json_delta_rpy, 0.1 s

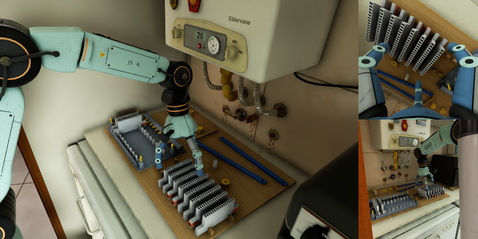R 445 -100 104, -1 -24 -97, 3 97 -24, 129, tips 0 -72 147, 63 37 147, -62 37 147. Base. Camera 119 -526 580, 50 69 -53, 82 -58 1

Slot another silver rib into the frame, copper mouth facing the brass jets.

{"arm": {"position": {"x": 0.4, "y": 0.8, "z": -4.0}}}
